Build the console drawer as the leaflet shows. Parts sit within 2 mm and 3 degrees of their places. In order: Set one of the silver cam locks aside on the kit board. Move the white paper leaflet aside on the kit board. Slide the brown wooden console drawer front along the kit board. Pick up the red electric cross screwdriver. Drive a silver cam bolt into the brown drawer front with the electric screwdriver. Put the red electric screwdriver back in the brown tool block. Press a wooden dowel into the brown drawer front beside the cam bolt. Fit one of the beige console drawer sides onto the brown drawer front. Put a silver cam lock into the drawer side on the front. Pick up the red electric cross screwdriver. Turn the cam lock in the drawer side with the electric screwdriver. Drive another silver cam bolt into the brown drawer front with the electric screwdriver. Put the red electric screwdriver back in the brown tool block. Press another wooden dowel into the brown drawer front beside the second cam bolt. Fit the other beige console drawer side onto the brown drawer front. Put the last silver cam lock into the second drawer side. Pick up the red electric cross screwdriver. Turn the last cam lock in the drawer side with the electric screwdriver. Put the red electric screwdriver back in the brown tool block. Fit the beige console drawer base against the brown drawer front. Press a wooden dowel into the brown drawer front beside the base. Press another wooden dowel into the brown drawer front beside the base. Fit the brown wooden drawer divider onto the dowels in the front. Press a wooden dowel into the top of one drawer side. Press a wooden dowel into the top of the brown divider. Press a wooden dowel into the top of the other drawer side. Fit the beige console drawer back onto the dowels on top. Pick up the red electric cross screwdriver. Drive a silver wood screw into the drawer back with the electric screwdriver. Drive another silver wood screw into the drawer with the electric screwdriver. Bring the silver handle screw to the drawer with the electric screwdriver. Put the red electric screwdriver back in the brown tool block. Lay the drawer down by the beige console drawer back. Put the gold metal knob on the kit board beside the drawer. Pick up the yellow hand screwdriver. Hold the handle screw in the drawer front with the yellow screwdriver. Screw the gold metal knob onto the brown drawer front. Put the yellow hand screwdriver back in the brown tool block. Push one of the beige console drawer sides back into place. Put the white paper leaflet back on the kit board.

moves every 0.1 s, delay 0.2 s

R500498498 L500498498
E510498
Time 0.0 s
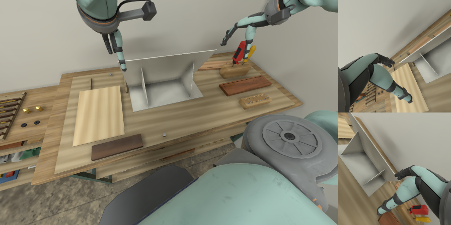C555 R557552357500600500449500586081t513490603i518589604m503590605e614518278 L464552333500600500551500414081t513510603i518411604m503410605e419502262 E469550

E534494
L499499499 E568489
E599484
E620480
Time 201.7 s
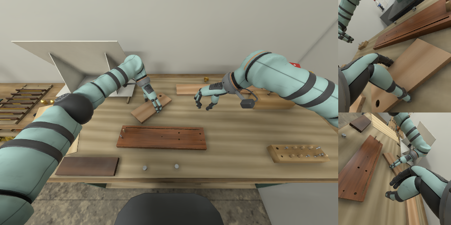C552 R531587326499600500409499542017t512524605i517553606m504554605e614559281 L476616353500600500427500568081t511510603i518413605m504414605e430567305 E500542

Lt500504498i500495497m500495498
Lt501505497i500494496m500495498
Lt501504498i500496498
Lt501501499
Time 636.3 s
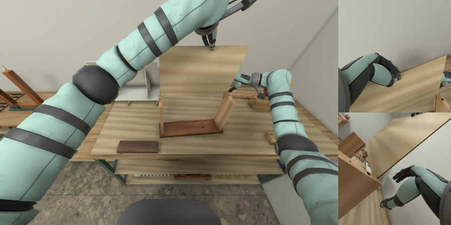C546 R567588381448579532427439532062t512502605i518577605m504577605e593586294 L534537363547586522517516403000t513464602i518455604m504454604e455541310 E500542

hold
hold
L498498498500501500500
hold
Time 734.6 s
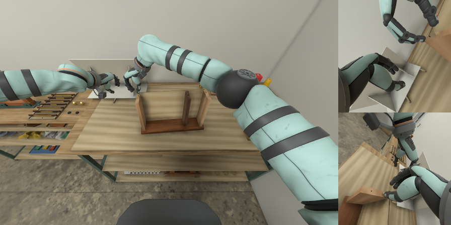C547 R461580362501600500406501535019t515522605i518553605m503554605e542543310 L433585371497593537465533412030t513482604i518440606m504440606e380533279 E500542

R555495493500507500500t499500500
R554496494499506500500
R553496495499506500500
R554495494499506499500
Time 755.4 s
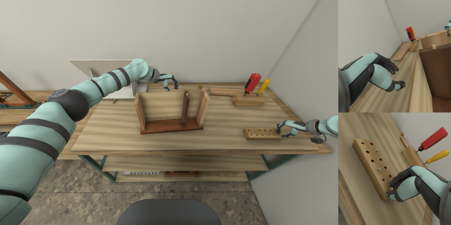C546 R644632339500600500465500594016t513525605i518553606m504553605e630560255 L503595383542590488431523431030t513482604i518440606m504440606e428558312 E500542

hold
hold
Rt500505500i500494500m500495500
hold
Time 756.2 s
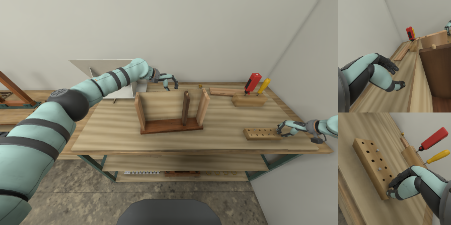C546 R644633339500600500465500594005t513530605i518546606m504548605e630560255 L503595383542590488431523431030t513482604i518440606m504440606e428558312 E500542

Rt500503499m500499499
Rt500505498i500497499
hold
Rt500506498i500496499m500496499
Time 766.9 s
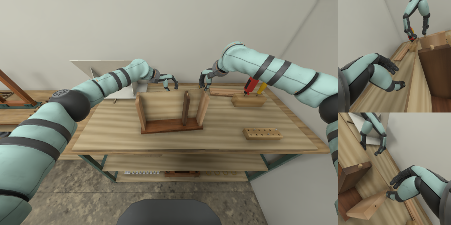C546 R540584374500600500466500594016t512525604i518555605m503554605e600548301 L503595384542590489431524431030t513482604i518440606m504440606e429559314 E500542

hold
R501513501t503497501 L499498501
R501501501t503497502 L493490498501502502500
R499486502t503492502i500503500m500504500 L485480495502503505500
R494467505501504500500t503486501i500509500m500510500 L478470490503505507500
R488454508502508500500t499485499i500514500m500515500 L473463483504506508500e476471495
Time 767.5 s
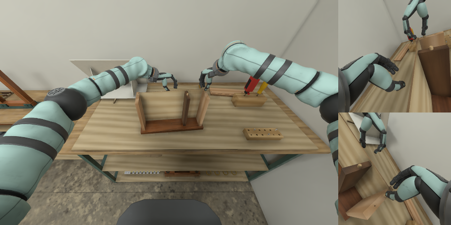C546 R540583373500600499466501594018t514524605i518555605m503554605e600548299 L501592382540591489430523433030t513482604i518440606m504440606e427557312 E500542

R480458513502512500500t498485499i500517500m500517500 L468462479504507509500e475470491
R476472520502516500500t497484499i500518500m500518500 L465466479504508511500
R475501524501516500500t498484499i500515501m500518500 L463472481505509512500
R478528524501515499500i500512500m500512500 L461478482505509512500
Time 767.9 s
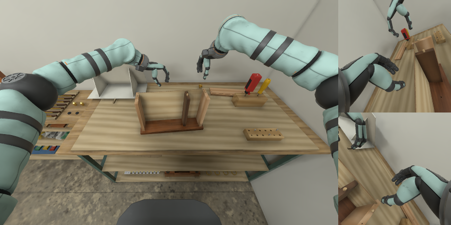C546 R533566380500600501483499598056t514505605i518574605m503574605e588537305 L487576375525597492420516442030t513482604i518440606m504440606e413542308 E500542

R482542520502513499500 L462485482504509512500
R485547515502511500500 L465491481504509512500
R488547511501509500500 L474494484503507510500
R490544509501507500500 L482496488502505507500
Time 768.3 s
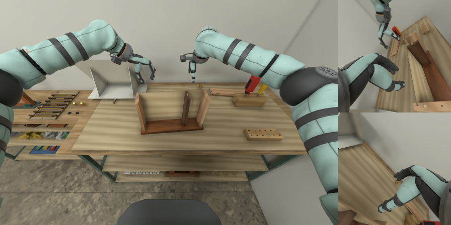C546 R525579388501600501501499600079t512494604i518585605m503585605e578541309 L472570368509600497412506452030t513482604i518440606m504440606e405537302 E500542

R493535507502506500500 L491498493
R495523504501504500500
R498512501
hold
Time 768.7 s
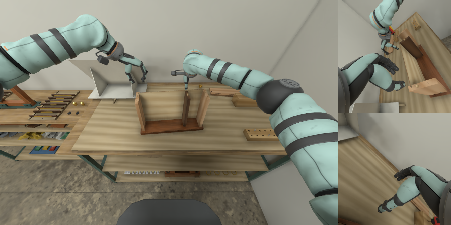C546 R521596393501600502511498599080t512493604i518585605m503585605e569551312 L465569364500600500409500458030t513482604i518440606m504440606e399535299 E500542

hold
R501499498
hold
L500499499
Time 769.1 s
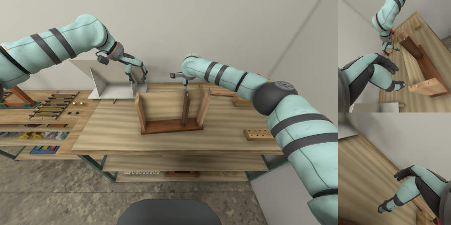C546 R520598393501600502512498599080t512493604i518585605m503585605e567552312 L465569364500600499409500458030t513482604i518440606m504440606e399535299 E500542

R501499499 L501500500
R502499498
R502499498
hold
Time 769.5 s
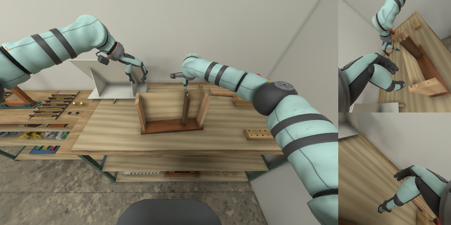C546 R521598393501600502512498599080t512493604i518585605m503585605e567552312 L465569365500600499409500458030t513482604i518440606m504440606e399535299 E500542

hold
hold
B502498500
B505491500
B510481500
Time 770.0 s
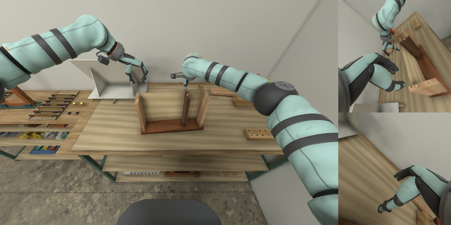C546 R521598393501600502512498599080t512493604i518585605m503585605e568553312 L465569365500600499409500458030t513482604i518440606m504440606e400535300 E500542

B515471501
B519463501
B523455500
B527449500
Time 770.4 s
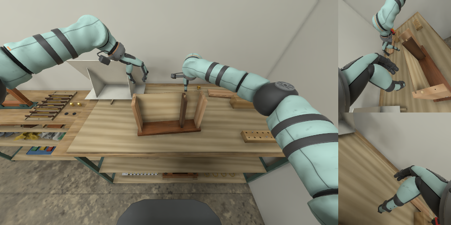C546 R522598394501600502512497599080t512493604i518585605m503585605e572553314 L466569365501600500409501458030t513482604i518440606m504440606e404535302 E500542

B529445501
B529444501
B530443500
B530443500
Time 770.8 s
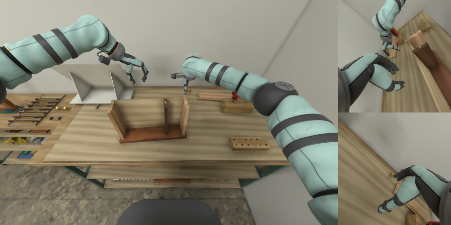C546 R521599393501600502512498599080t512493604i518585605m503585605e571553314 L465570365500600499409500458030t513482604i518440606m504440606e403535301 E500542

B528446500
B525451501
B522457501
L497498497501500500500 B519465500
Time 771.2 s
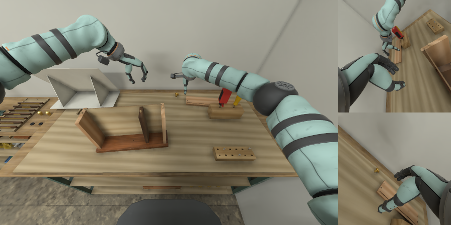C546 R521599393501600502512498599080t512493604i518585605m503585605e567552312 L465570365500600499409500458030t513482604i518440606m504440606e399535299 E500542

L496498497 B514474500
B509483500
hold
hold
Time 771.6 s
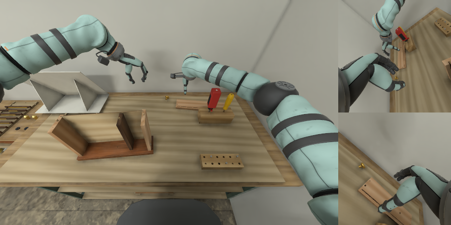C547 R520599393500600502512498599080t512493604i518585605m503585605e567552312 L464569364500600500409500458030t513482604i518440606m504440606e398535298 E500542

hold
hold
hold
hold
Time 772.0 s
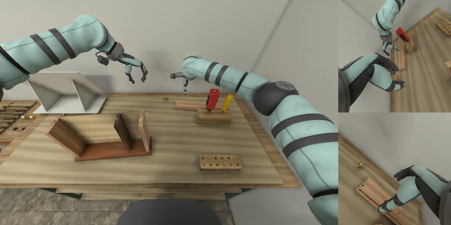C546 R521598393501600502512497599080t512493604i518585605m503585605e568552312 L465569365500600500409500458030t513482604i518440606m504440606e400535299 E500542

hold
hold
hold
hold
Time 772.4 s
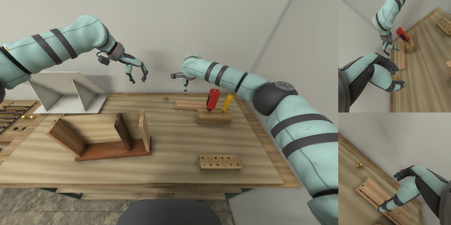C546 R521599393501600502512498599080t512493604i518585605m503585605e567553312 L465570365500600500409500458030t513482604i518440606m504440606e399535299 E500542

R500505499e497516501 L500504499e502517505
R501515499e498535503 L501514500e501536509
R501522500499500500500e499545504 L501522501499500500500e501544510
R501522500e499546504 L501523501e500542509
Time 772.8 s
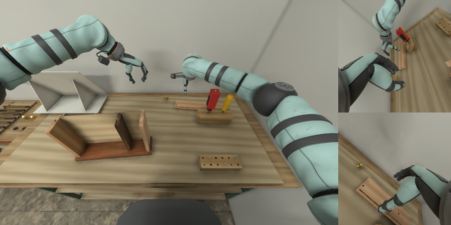C547 R521599393501600502512498599080t512493604i518585605m503585605e568558312 L465570365500600500409500458030t513482604i518440606m504440606e399541301 E500542

R501518499e499543504 L500518499e499536508
R500509497501500500500e497537503 L501509496e500528506
R500500496e494524501 L501500495501500500500e501516504
Re494509500
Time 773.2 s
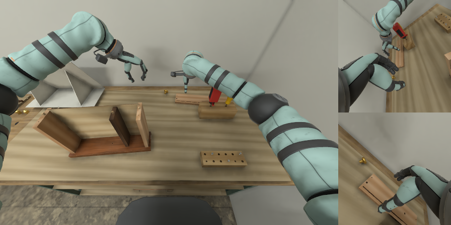C549 R521599388501600501512499599080t512493604i518585605m503585605e568567308 L465570360500600499409500458030t513482604i518440606m504440606e398546298 E500542

R501497497
hold
hold
hold
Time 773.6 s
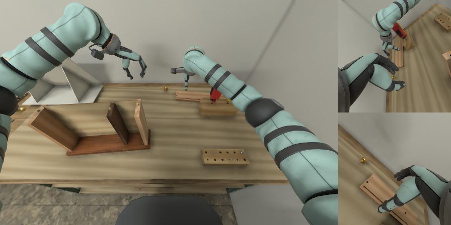C549 R521596387501600502512498599080t512493604i518585605m503585605e567568308 L465567358500600500409500458030t513482604i518440606m504440606e398546298 E500542

Rt501496499i500505498m500502499
Rt501488495i500514493m500510496
Rt499481490i500520488m500518491
Rt498480487i500520486m500520488
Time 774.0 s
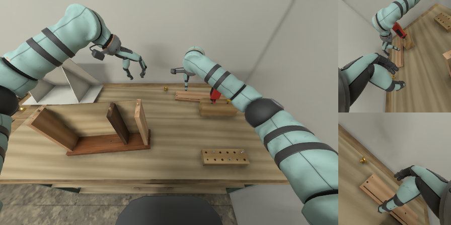C549 R521597387501600502512498599081t512493604i518586605m503586605e567568308 L465568359500600500409500458030t513482604i518440606m504440606e398546298 E500542

Rt499486490m500516489
Rt501493494
Rt501497496
Rt501499498
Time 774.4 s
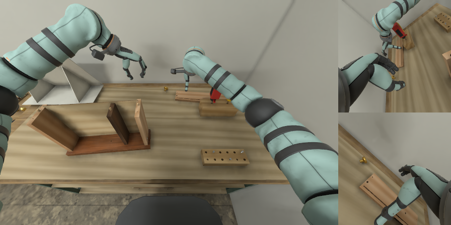C549 R521597387501600502512498599081t511471592i518608591m503606594e567568308 L465568359500600500409500458030t513482604i518440606m504440606e398546298 E500542

R501500500t500503502i500497503m500497503
R504508503t500509507i500491507m500491507
R507518507501500500500t500511509i500488509m500489509
R510526512t500509507i500494505m500495504
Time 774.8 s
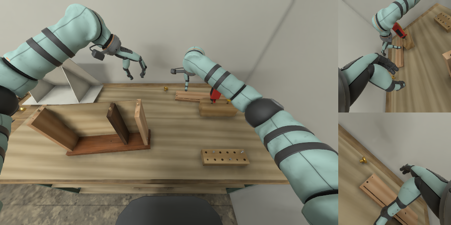C549 R521597387501600502512498599081t513469590i518610590m503610591e567568308 L465568359500600500409500458030t513482604i518440606m504440606e398546298 E500542

R512531514t500506504i500495504m500495504
R512529513501501500500t500499500i500499500m500499500
R510525511t500496497i500496502m500497502
R508519508t500497498i500498501
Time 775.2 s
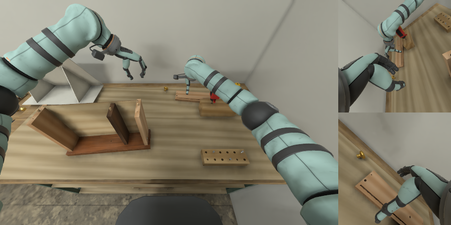C549 R525610393501600502512498599081t513481599i518600598m503600599e564572307 L465568359500600500409500458030t513482604i518440606m504440606e398546298 E500542

R505512505t500502501i500501500m501500500
R503505501t500503501i500499500m500499500
Rt500501500i500499500
Rt500501500i500498501
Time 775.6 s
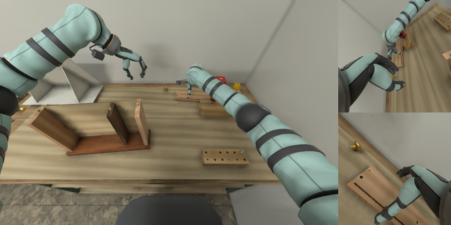C549 R528618397501600503512497599081t513478597i518598599m503598600e561573307 L465568359500600500409500458030t513482604i518440606m504440606e398546298 E500542

R501498498t500502501i500498501m500499500
hold
Rt500502501i500498501m500499501
Rt500499500i500502499m500501500
Rt500502501i500500501m500500501
Rt500499500i500502499
R501498497
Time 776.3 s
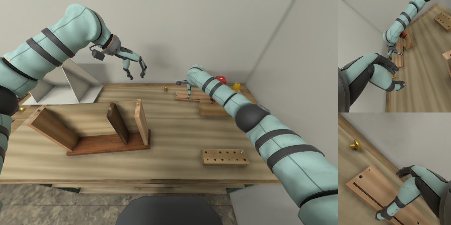C549 R528618397501600503512497599081t513482599i518596600m503598601e561573307 L465568359500600500409500458030t513482604i518440606m504440606e398546298 E500542

hold
R501498498
R501505498500500501500
R501516497
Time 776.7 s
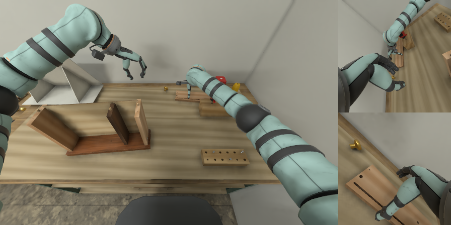C549 R528618397501600503512497599081t513482599i518597599m503597601e562573307 L465568359500600500409500458030t513482604i518440606m504440606e398546298 E500542

R501521497
R500519498
R501513498500500500500
hold
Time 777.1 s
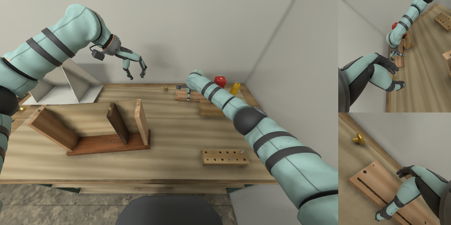C549 R528625397500600503512497599081t513482599i518597599m503597601e561575306 L465568359500600500409500458030t513482604i518440606m504440606e398546298 E500542

hold
Ri500501499m500499500
Rt500506503i500495503m500494503
Rt500512505i500490506m500488504
Rt500511505m500488504
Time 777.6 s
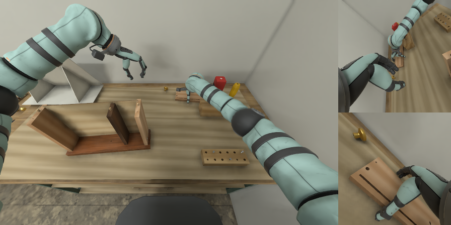C549 R528628397500600503512497599081t513482599i518597599m503597601e559577306 L465568359500600500409500458030t513482604i518440606m504440606e398546298 E500542

Rt500509503i500489504m500489502
Rt500508501i500488501m500499500
Rt500504501i500498501m500498500
Rt501516503i500494502m500494501
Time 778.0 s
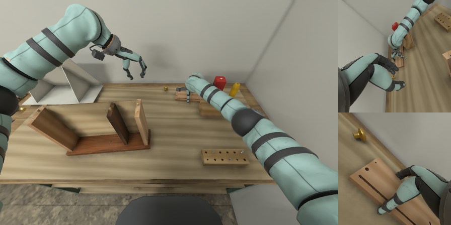C549 R528628397500600503512497599081t512491603i518587605m503586605e559577306 L465568359500600500409500458030t513482604i518440606m504440606e398546298 E500542

R500498498t501527503i499486503m500489501
Rt501529503i499482504
Rt501533502i499479503m500485499
hold
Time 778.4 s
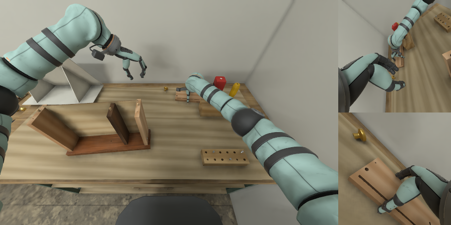C549 R528628397500600503512497599081t512492604i518586605m503585606e559576306 L465568359500600500409500458030t513482604i518440606m504440606e398546298 E500542

hold
Rt501534503m500487500
R497498495500498500500
R491498492500495500500
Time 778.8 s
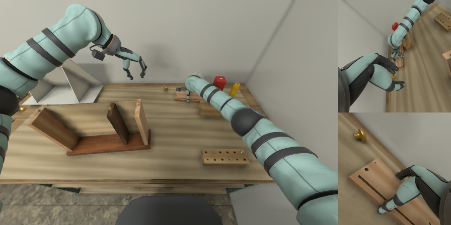C549 R528628397500600503512497599081t512491604i517585605m503584605e559576306 L465568359500600500409500458030t513482604i518440606m504440606e398546298 E500542

R483498488500491500500
R476498484500487500500
R473498482500486500500
R473498482500485501500e502503498
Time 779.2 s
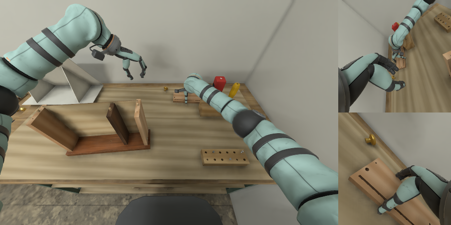C549 R521628393500600502500498600081t512491604i517585605m502585605e561579305 L465568359500600500409500458030t513482604i518440606m504440606e398546298 E500542

R473498483501485501500e502502499
R474498483501485500500
R476498483500485500500
R477498483500485501500t499533503i501481503m502486500 L500498499
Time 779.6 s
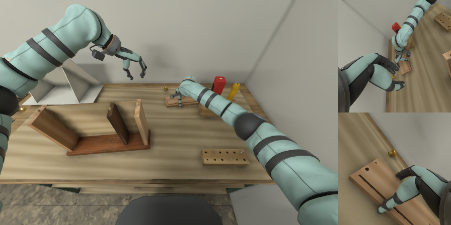C549 R511628387499600502481497598081t513491604i517585605m502584605e562580304 L465568359500600500409500458030t513482604i518440606m504440606e398546298 E500542

R479498482500485501500
R482498480500485500500
R486498479500484500500t498533503
R489498478500484500500
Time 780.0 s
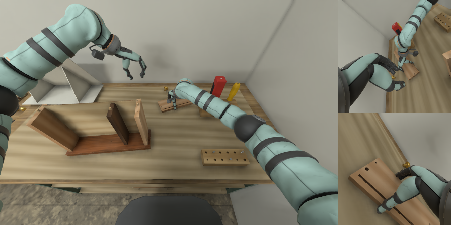C549 R500627378499600502457498590081t513491604i517586605m503585605e563582303 L465568359500600500409500458030t513482604i518440606m504440606e398546298 E500542

R493499477500485501500
R496499476500485501500
R499498474500485500500
R502499473500485500500
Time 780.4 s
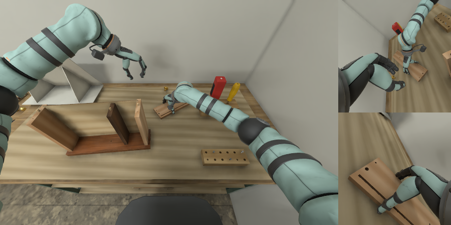C549 R497627369498600501438498578081t513491604i517586605m503585605e568585302 L465568359500600500409500458030t513482604i518440606m504440606e398546298 E500542

R504499473500485501500t497533503i500481503
R506498474500485501500
R506499474500484500500
R506499474500484500500
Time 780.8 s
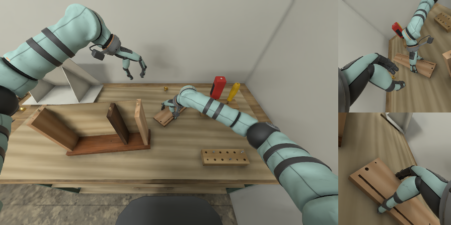C549 R498627359498600501424498565081t513491604i517586605m503585605e574586299 L465568359500600500409500458030t513482604i518440606m504440606e398546298 E500542

R507499474500485500500
R507499475500485500500
R507499476499485501500
R507499477499485501500
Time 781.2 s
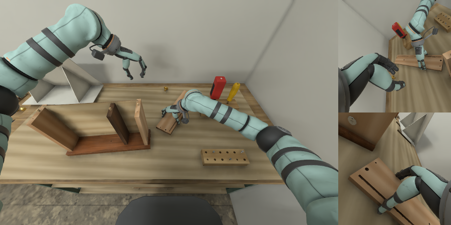C549 R501627347498600501410498543081t513491604i517586605m503585605e583587296 L465568359500600500409500458030t513482604i518440606m504440606e398546298 E500542

R508498478500485500500
R507498480500486500500
R505499485500490501500
R503499491500494501500
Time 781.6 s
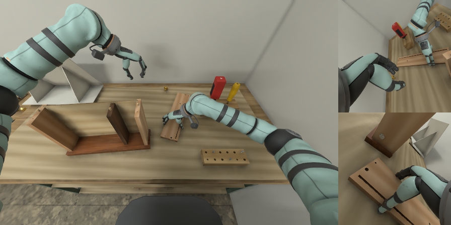C549 R503627338498600501403498525081t512491604i517586605m503585605e587588294 L465568359500600500409500458030t513482604i518440606m504440606e398546298 E500542

R501499495
R500499498500498500500
hold
hold
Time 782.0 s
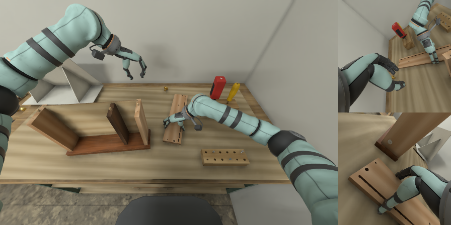C549 R504627335498600500402498518081t512491604i517586605m503585605e589588293 L465568359500600500409500458030t513482604i518440606m504440606e398546298 E500542

Ri501482503 L503501499497494500500t500502500i500498500m500498500
L507504500494487499500t500506500i500494500m500494500
L508504500492484499500
L508505500492484499500
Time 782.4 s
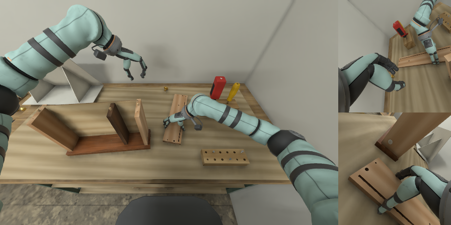C549 R504627336498600500402498518081t512491604i518586605m503585605e589588293 L466569359501600495414499449033t513484604i518438606m504437606e399545298 E500542

L508505500492484499500
L508505499492484499500
Rt498534503 L508505499493484499500
L507505500493484499500
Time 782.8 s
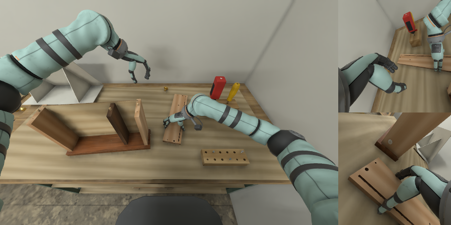C549 R504627336498600500402498518081t512491604i518586605m503585605e589588293 L469571359504599485427493432041t513487604i518434606m504434606e400544299 E500542

L507505500492484499500
L508505500492484499500
L508505500492484499500
L507505499492484499500
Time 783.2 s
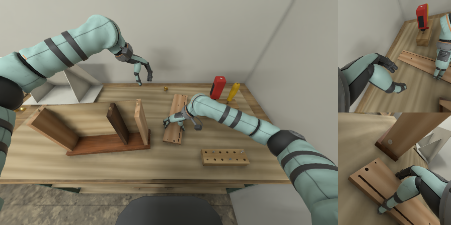C549 R504627336498600500402498518081t512491604i518586605m503585605e589588293 L473575359511596474445484418041t513488604i518434606m504434606e402542300 E500542

L507505499493484499500
L507505499493484499500
L508505499492484499500
L507506500492484499500
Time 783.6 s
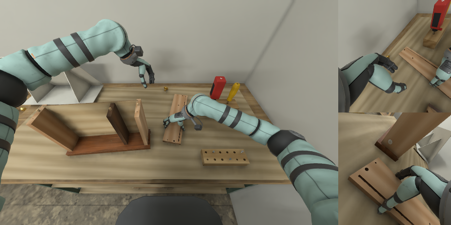C549 R504627336498600500402498518081t512491604i518586605m503585605e589588293 L476577359520592467466475409041t513488604i518434606m504434606e405541302 E500542

L507506500492484500500
L507505499492484500500
L507505498493484499500
L507505499493484499500
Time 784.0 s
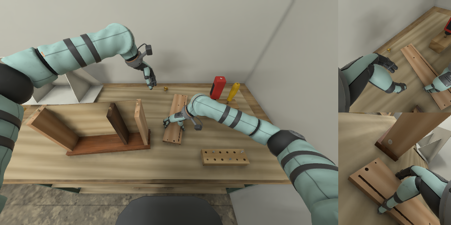C549 R504627335498600500402498518081t512491604i518586605m503585605e589588293 L480580359530587461489463408041t513488604i518434606m504434606e409539303 E500542

L507505499492484499500
L507505499492484499500
L507506499492484499500
L507505498492484499500
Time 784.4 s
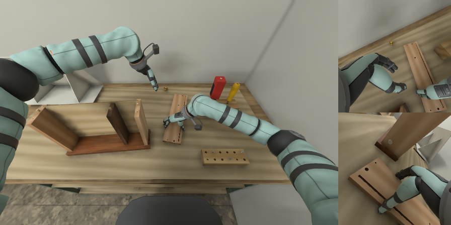C549 R504627335498600500402498518081t512491604i518586605m503585605e589588293 L484584360542581460514450414041t513488604i518434606m504434606e413538305 E500542

Rt498535502i500483503 L507505498492484499500
L507506499493484499500
L507506499493484499500
L507505498492484499500
